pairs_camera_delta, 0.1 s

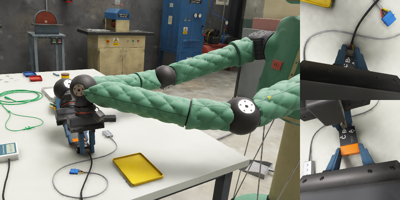R -255 140 984, 33 87 -38, -86 11 -51, 44. L -209 167 923, 1 98 19, -87 10 -49, 21. Camera 477, 6 -95 -31

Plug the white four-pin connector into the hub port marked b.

R: position x=+7 y=+4 z=-9 rotation rx=-0.8 ry=-0.6 rz=-0.9 grip=-10 | L: position x=-4 y=-4 z=+9 rotation rx=+1.1 ry=-2.5 rz=-0.3 grip=-21
